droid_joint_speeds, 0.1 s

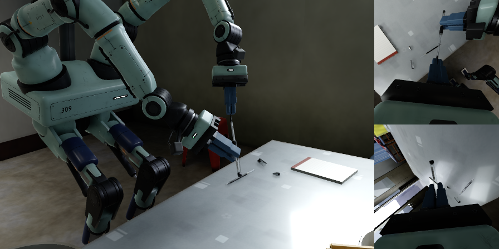R joints -7 60 0 89 148 25 100, 517 23 109, 64 49 -59, -64 -8 -77, 8. L joints 13 34 15 99 -15 22 136, 434 136 185, 26 -34 -90, -74 -67 3, 1. Torso joints 141. Camera 965 -635 419, -64 71 -28, 75 66 -5

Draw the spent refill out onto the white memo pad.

[0.02, 0.01, 0.01, -0.03, -0.06, -0.04, -0.01, 1.00, 0.33, -0.22, 0.16, 0.20, 0.15, 0.00, -0.28, 1.00, 0.000]
